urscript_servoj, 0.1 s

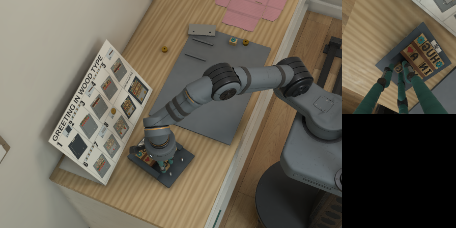R joints 19 -66 53 73 -17 63 132, 522 283 40, 0 0 -100, 98 -22 0, 31. Torso joints 724. Base. Camera 142 825 1644, 24 -40 -88, -91 -41 -6
servoj([0.3384, -1.1539, 0.9275, 1.2777, -0.2939, 1.0979, 2.3106])
rq_move(193)
set_torso([0.724])
set_base([0.000, 0.000, 0.0000])

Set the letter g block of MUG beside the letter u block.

servoj([0.3376, -1.1530, 0.9278, 1.2771, -0.2944, 1.0990, 2.3106])
rq_move(172)
